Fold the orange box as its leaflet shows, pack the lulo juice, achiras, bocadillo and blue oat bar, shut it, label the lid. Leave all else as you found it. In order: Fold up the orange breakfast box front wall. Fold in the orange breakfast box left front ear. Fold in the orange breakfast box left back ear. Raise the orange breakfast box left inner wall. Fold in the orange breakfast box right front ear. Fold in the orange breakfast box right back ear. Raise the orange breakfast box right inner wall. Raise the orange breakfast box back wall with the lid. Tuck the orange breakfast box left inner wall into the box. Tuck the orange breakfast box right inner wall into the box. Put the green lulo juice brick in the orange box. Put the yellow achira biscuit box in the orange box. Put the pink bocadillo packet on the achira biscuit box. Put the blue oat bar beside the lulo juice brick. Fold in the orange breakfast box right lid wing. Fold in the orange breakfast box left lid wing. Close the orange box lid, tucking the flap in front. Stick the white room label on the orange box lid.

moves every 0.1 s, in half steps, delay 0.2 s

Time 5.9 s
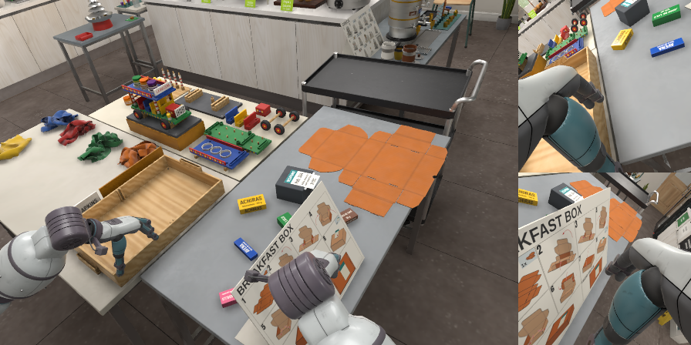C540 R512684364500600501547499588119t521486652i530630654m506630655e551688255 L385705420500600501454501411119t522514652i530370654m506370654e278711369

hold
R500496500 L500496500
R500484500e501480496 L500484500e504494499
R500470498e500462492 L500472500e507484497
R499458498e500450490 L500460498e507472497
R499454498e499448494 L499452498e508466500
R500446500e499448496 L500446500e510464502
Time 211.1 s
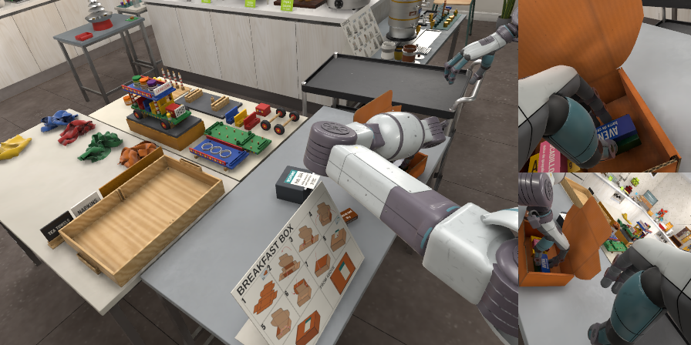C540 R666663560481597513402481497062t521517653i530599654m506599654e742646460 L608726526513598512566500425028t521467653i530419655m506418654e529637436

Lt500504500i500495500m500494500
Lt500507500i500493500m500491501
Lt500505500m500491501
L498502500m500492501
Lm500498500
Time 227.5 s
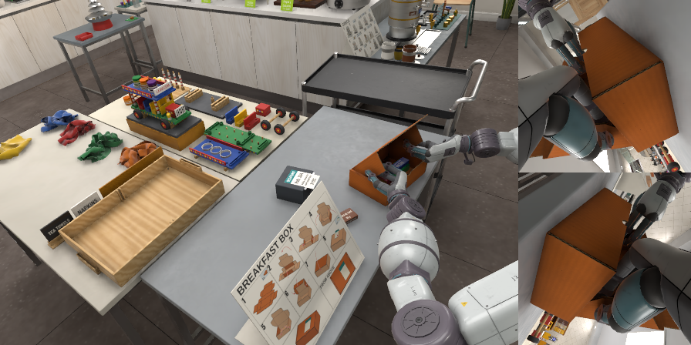C540 R618713535430505571429499430002t520543653i531565654m507566653e787713501 L576713499441507580420500441000t521454652i527437653m505436652e562676333

Rt501496499i500507500m500507500
Rt501492500i500512501m500511501
Rt501490501i500512501m499511502
Rt500495501m499508502
Rt500499500
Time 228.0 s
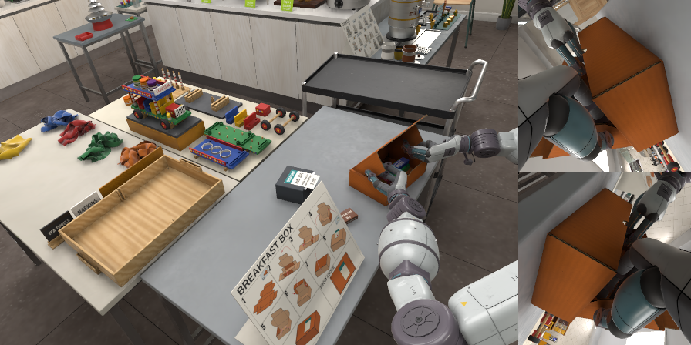C540 R618713535430505571428499430021t521536653i530577655m506576654e787713501 L576713499441507580420500441000t520454652i527437653m505436652e562676333

Rt500502500i499501500m500502500
hold
Ri500501500
R515498487499500498500t500499500m500501500
R539496466493500494500t500499500
R562494445490500491500t500497500i500503500m500503500
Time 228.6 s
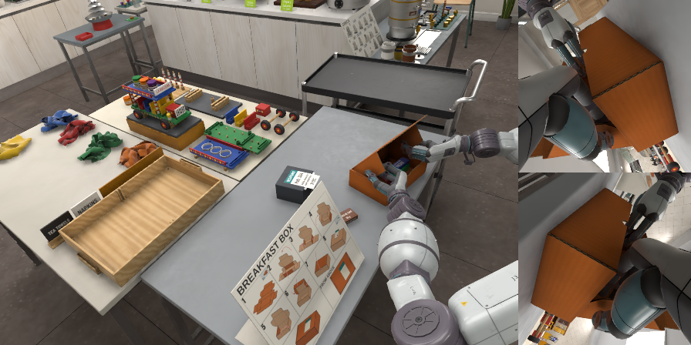C540 R619713534430506571428500430025t522535653i530581655m506581655e788713500 L576713499441507580420500441000t520454652i527437653m505436652e562676333

R578492430486500489500t500499500i500501500m500501500
R577476428474500490500t500497500i500503500m500503500
R566454431456500494500t500499500i499500500m500501500
R542432442444506501500t500497500i500503500m500503500
R519420453437514508500t500498500i500502500
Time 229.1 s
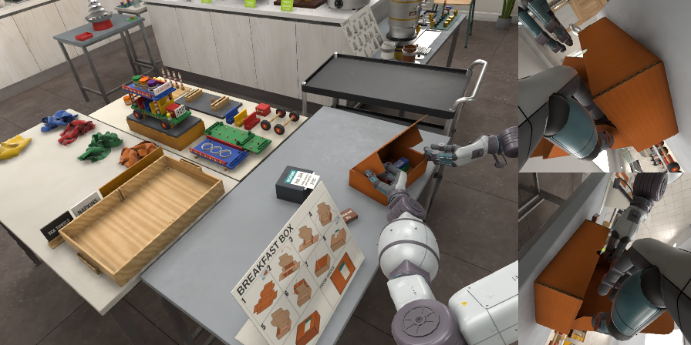C540 R638708516431527568428490431031t521532653i530584655m506584655e805711495 L576713499441507580420500441000t520454652i527437653m505436652e562676333

R494418464437524514500e444568452
R472418471444536518500e403580448
R458420478448544519500e373578454
R456420479448546519500e356560466
R456420479450546519500e348538483
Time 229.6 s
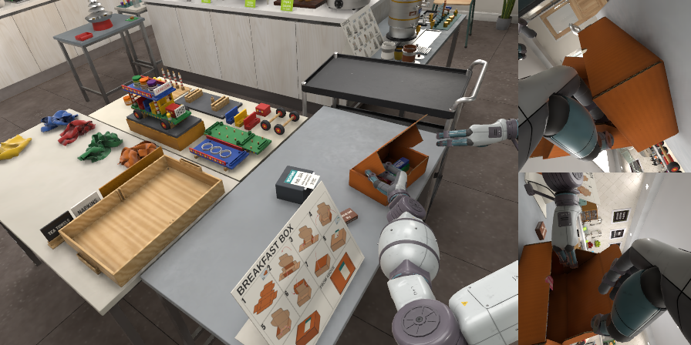C540 R636688506442554561420450468035t521530653i530585655m506586655e787726485 L576713499441507580420500440000t520454652i527437653m505436652e563676333

R455422481450548519500e342516500
R447432490454546520500e345496511
R438446502460544521500e352488502
R438462510466540521500e375484497
R444474511474532516500e405478502
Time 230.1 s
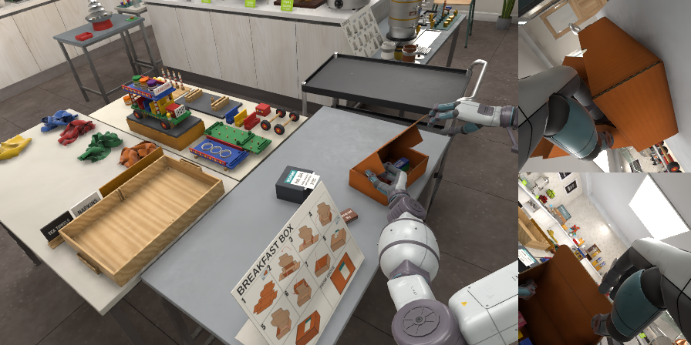C540 R624670503454570554430434527035t521530653i530586655m506586655e748729485 L576713499441507580420500440000t520454652i527437653m505436652e562676333

R463486510485520511500e443482507
R484494507495510505500e476492505
R496498501
hold
hold
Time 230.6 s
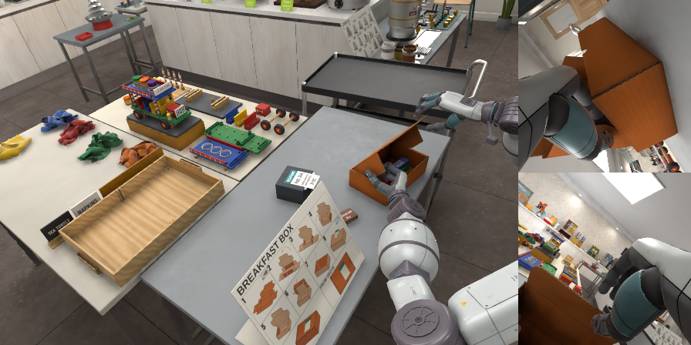C540 R616666504456574552443433547035t521530653i530586655m506586655e734726485 L576713499441507580420500440000t520454652i527437653m505436652e562676333

Lt503477491m501505497
hold
R499502504
hold
R500500502
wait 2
R486516515497498497500t500503500i500497500m500498500e512476536
R475530529493498494500t500504499e520456564
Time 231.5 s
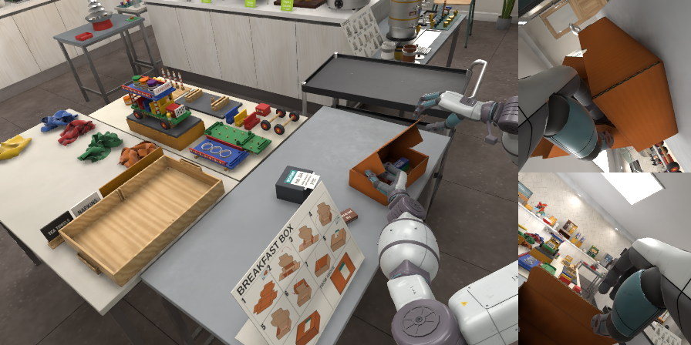C540 R615666505456573552442433546035t521530653i530586655m506586655e734726485 L576713499441507580420500441000t520454652i527437653m506436652e562676333

R472536539491500494500t501513497i500492498m500496498e515466549
R473538535493498494500t500502500i500497500m500497500
R478540526500498500500t500501501i500496500m500496500
R481540520507500506500i500498501m500497501
R483540519510500511500t500502500i500496500m500495500
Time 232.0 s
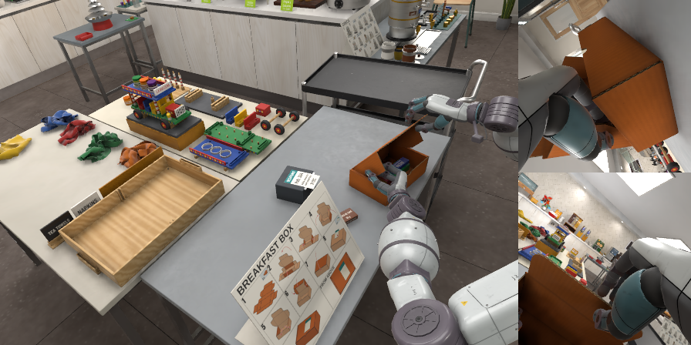C540 R609675512459578547439438549023t522538652i530580654m506582654e738720494 L576713499441507580420500440000t520454652i527437653m506436652e562676333

R486540517513500513500t500504500i500495500m500495500
R494532509522500522500t500504500m500495500e550530471
R501524502532500528500t500503500i500497500m500495500
R505518495539500534500t500504500i500498500
R506516493539500536500t500504499i500497499m500499499e550552426
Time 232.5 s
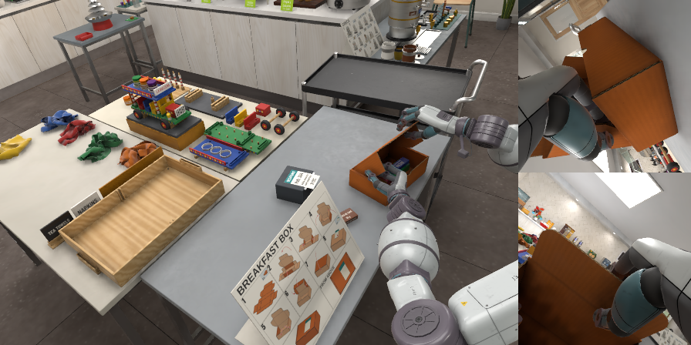C540 R606684517450564558448424539013t522540653i530573655m506575654e748728486 L576713499441507580420500441000t520454652i527437653m506436652e562676333

R506514493537500533500t501512496i500491497m500497498e538546427
R505514495536500531500t502519493i499486495m500494497e527536439
R503516497534500529500t502520493e523516473
R502516499532500528500t502519493i500490496m500496499e519490517
R502516500534500529500i500489496e511478540
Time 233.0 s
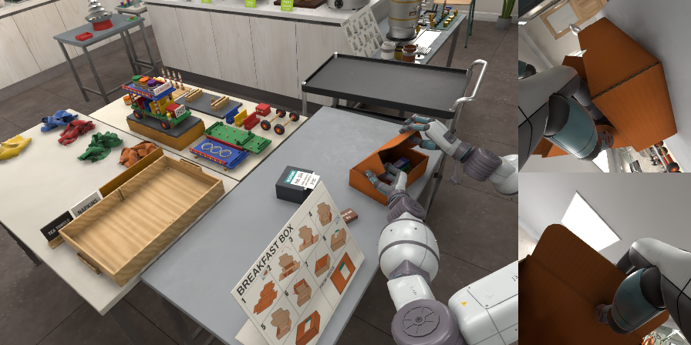C540 R607686516437525573474404510000t522547651i529567653m506568652e758738471 L576713499441507580420500441000t520454652i527437653m506436652e562676333

R500518500538500532500t502515494i500489496e497474547
R498518500536500531500t501510497i500492498
R500506498514500511500t500503499i500497499m500499500
R503494497488500489500t500499500i500499499m500500499
R506486491473500475500i500499499m500500499
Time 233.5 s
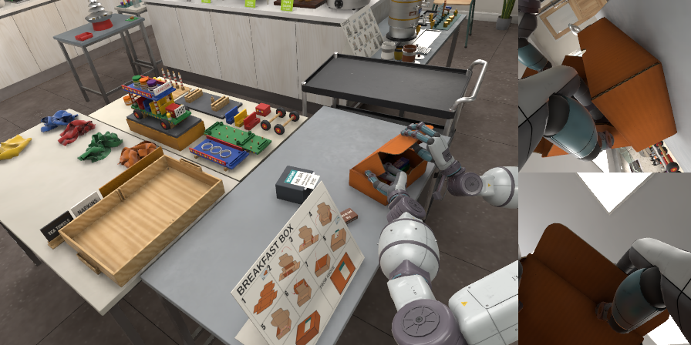C540 R607688515435487575498402481000t522549651i530569654m506567652e758733479 L576713499441507580420500440000t521454652i527437653m506436652e563676333

R509482488466500469500t500501500m500499500e501544416
R511478486468500472500t500501500m500499500e489542409
R514474483473500477500t500500499i500499500m500500499e489520452
R522464476476500478500t500496500i500502500m500504500
R530456468476500478500t500494500i500505500m500506501 Lm500507496
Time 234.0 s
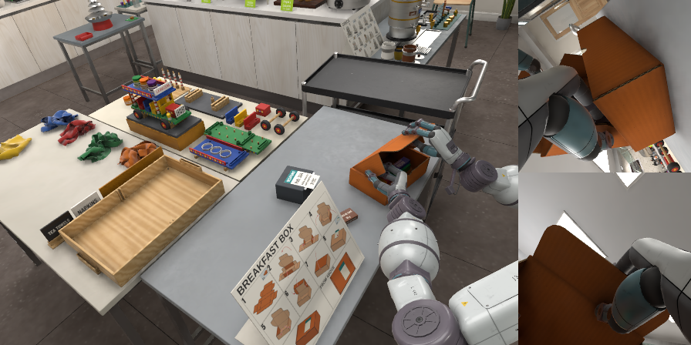C540 R609686513436522574476403507002t522547652i530570654m506567652e758741463 L576712499441506580420500441000t520454652i527437653m506436652e563676333

R533454463476500478500i500504500m500505501
R530456462476498478500t500497501i500503500m500504501e475478545
R512458468474498478500t500495501i500505500m500506501e450474546 Lm501506497
R490462481473498477500t500496501i500505500m500505501e420470543
R465464490473496477500t500495501i500505501m500506501e404450560
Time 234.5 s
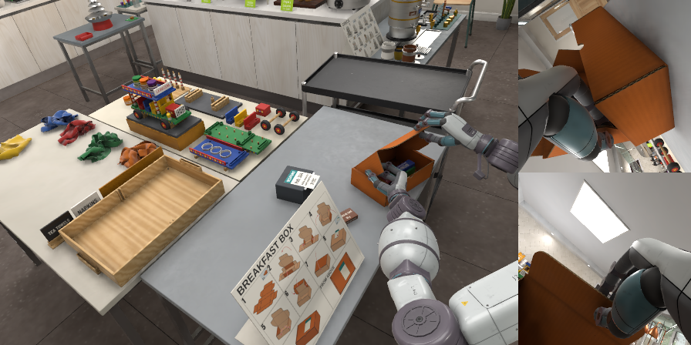C540 R616676504443549566457414527014t521540652i530575654m506574653e752736474 L576713499441507580420500441000t520454652i527437653m505436652e562676333

R447468498471496475500i500503501e399424587
R439468504471496475500t500495501i500504501m500505501e400400600
R437468506471494475500m500503500e408390595
R437468506469494474500t501497500i500503500m500503500e409398571
R435468505469494474500m500501500e413398556
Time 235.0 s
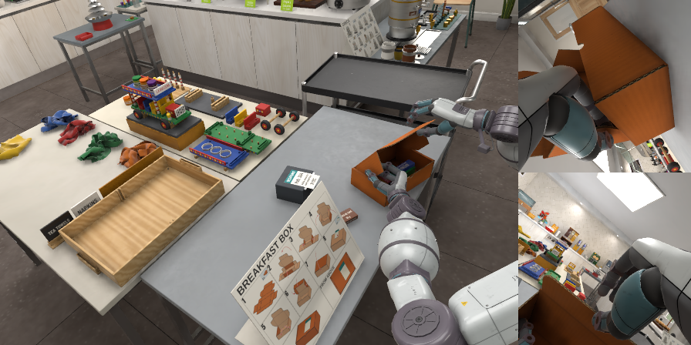C540 R605668501455576547439435546030t521532654i530582655m506583654e727715496 L576712499441507580420500441000t520454652i527437653m506436652e562676333

R433474505471494477500t501499499i500502500m500502500e426394554
R432480509471496477500t501501499m500501500e437388551
R441500517477496482500t501500499i500503500m500503500e458422531
R455528524488498491500t501497499i500506500m500506500e486474509
R475540519t500493500i500509500m500509500
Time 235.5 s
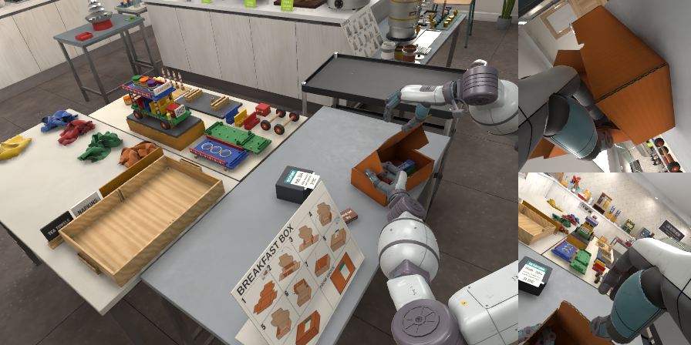C540 R588662502473594522425465557038t521527653i530585655m506585654e709688509 L576712499441507580420500441000t520454652i527437653m506436652e562676333

R490520508t500491500i500510500m500510500
R500506502500498502500i500508500m500508500
R500502500t500496500
hold
hold
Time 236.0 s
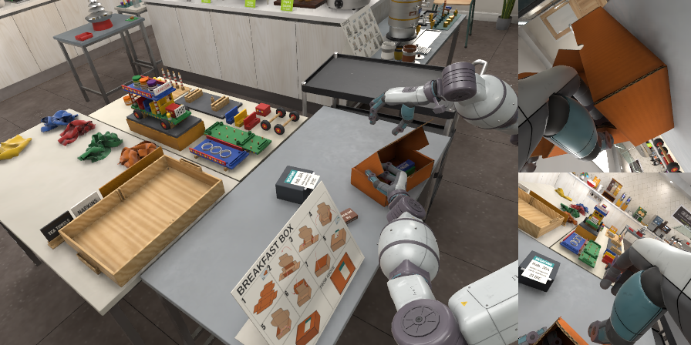C540 R584668505476595518424469557060t522518653i530598655m505598654e709689509 L576713499441507580420500441000t520454652i527437653m506436652e562676333

R505506495500508500500
R512514484500520500500
R519526474500520500500
R522538466500512500500
R522548468
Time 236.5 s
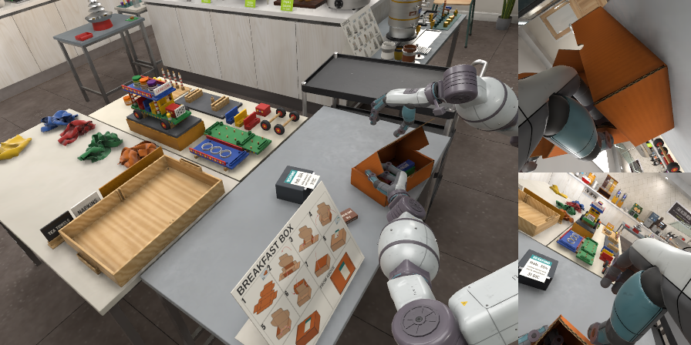C540 R586670503477595520429469564061t522517653i530599655m505599654e708692506 L576713499441507580420500441000t520454652i527437653m506436652e562676333

R519556474i500499500m500499500e525532489
R510562486e527530492
R500568500t500499501e527530492
R490564516t500500501
R481552528t500504500i500497500m500498500
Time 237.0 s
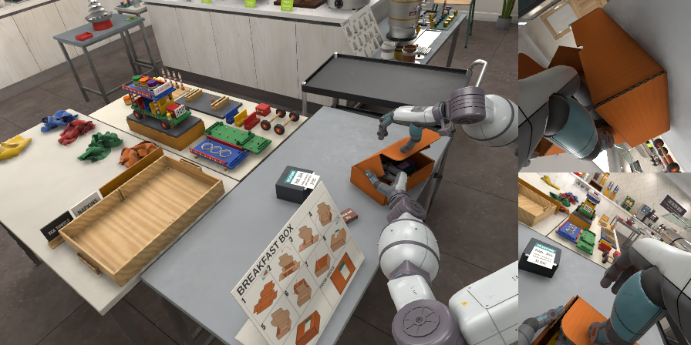C540 R590683497478595521431469566059t522519653i530598655m506599654e713700503 L576713499441507580419500441000t521455652i527437653m506436651e563677333

R480540532t501509499i500493499m500496499
R481526530t501516498i500489499m500494499
R487516522498502500500t500507499i500496499m500498499
R493510513495506497500t500499500i500502500m500501500
R499506506493508496500t500497501
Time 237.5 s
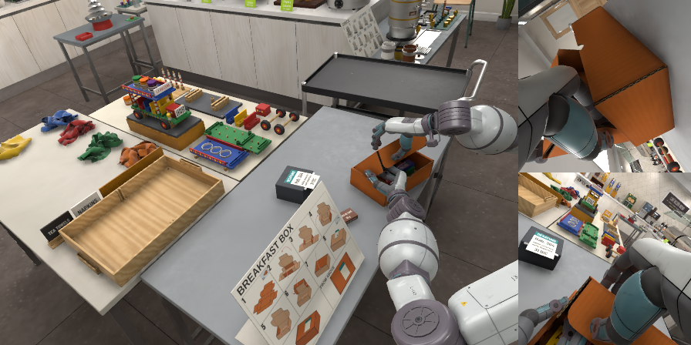C540 R586693503478596520431470566043t521528652i530589654m506594654e715702502 L576712499441506580420500440000t520454652i527437653m506436652e562676333

R501506502491510494500t500501500i500499500m500498500
R504506501493508494500m500497500
R502504500
R500502502500500500500t500503500
R500502502
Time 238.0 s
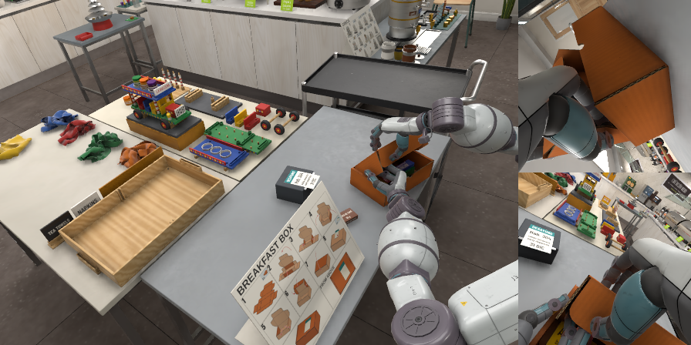C540 R586694503484598515435478573044t522527652i530590654m506592653e711702500 L576713499441507580420500441000t520454652i527437653m506436652e562676333

Lt503479492i502514494m500505497
Ri500499500 Lt501489497i501506498m500503499
L502502499t499500500i499500500m501500500
Lt499500500i498499500m500499500
Lt500500499
Lt500500499i499499499m500499499
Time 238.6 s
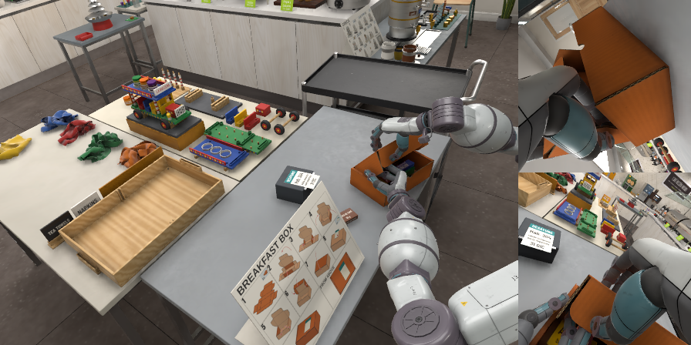C540 R586694503484598515435478573043t522527653i530590654m506592654e711702500 L576713499441507580420500441000t520457653i528436653m506435652e562676333

Li499498500m500498500
Lt500504500i499494500m500493501
Lt501508500i501488501m500489502
Rt500503500i500498500m500498500 Lt501508500i502488501m500490501
Lt501503501i502492501m500493501
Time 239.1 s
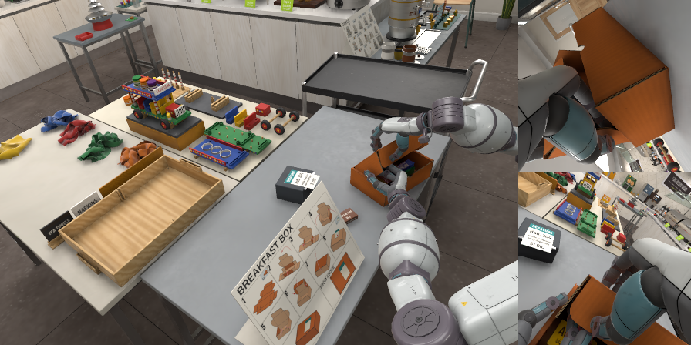C540 R586694503484598515435478573043t522528653i530590654m506592654e711702500 L576713499441507580420500441012t520462652i527429653m506428653e562676333

Lt501499501i502496501
hold
hold
hold
L510502486497506497500i500499500m500499501
L524506460491512494500
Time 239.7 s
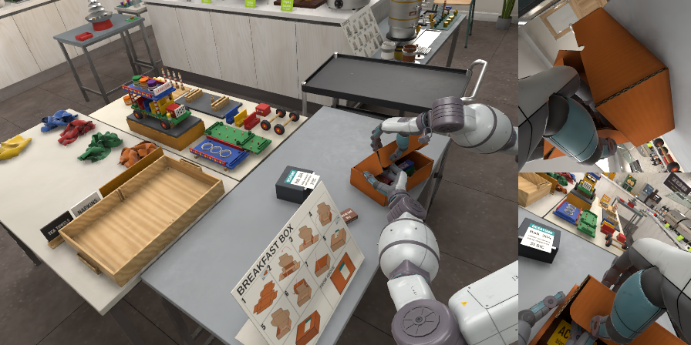C540 R586694503484598515435478573042t522528653i530590654m506590653e711702500 L576713499441507580420500441022t521464653i530421655m506421654e562676333

L536502436486514489500t500501500i500499500m500499500
L543492424485514486500t500500499i500501500
Rt500504500i500497500 L518478422487498478500t500502500i500498500m500498500
L473468424491476469500t500501500i500499500m500499500
R503512497507500506500m500499501 L437464434497460462500t500503500i500497500m500498500
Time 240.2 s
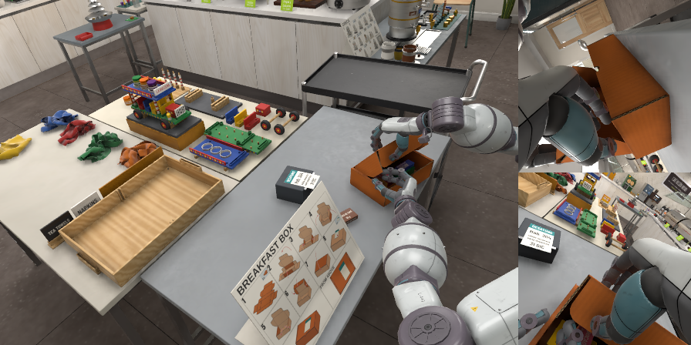C540 R586694503484598515435478573041t522528653i530590654m506590653e711702500 L584713484450520584415502448023t521464653i530420655m506420654e561661320

R510526486519500517500e544528498 L423468445503452460500t500502500
R516542475527498525500m500499500e567544495 L421474467510450459500
R519552472532496530500e579554488 L430480494516450459500
R519562474535496533500t500504500i500496500m500498500e585560481 L437488516520450459500
R518564475535496533500t500504499e585556479 L442492527524450460500e497564532
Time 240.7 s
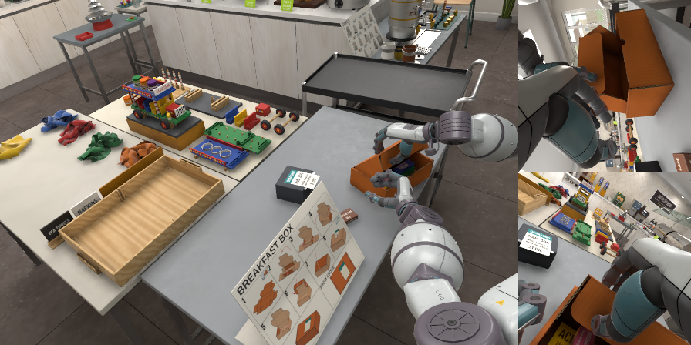C540 R589699500471591529438459567039t521529653i530589654m506589654e723710499 L566705470433541562446530421029t521467653i530417655m506417654e561645314

R513550478517496516500t500501500i500498500m500499500 L443492534526452461500
R508526485490500491500 L446490537526452461500
R502506490468504472500t500501500i500499500m500500499 L445490534524452460500
R502498492458506461500i500498499e433476497 L445492534524452458500
R502498490461506464500i500498499m500498499e437476497 L443492534526452459500
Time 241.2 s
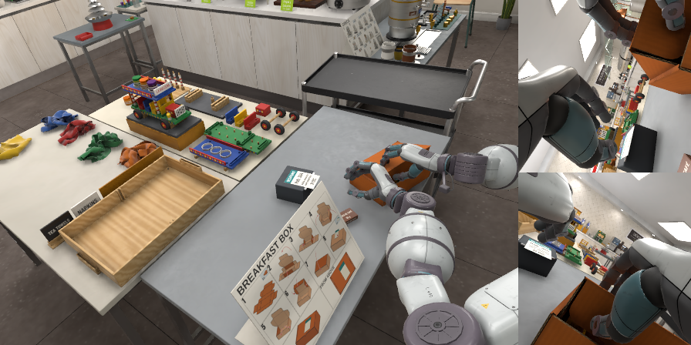C540 R592709495461584538443446562042t522527653i530590655m506590654e730717495 L551703476430558541501559419029t521467653i530417655m506417654e561663324

R504504491473504475500t500502499i500499499m500498499 L445490534526452461500
R506512491480502481500t500497500i500504500m500501500 L447490533523452462500
R506512493481502483500t500497500i500503500 L449490531523454464500e509564576
R504520493479502483500t500495500i500504500m500502500 L455492526519462470500
R501530496476502480500t500493500i500506500m501505500 L464494520514470477500
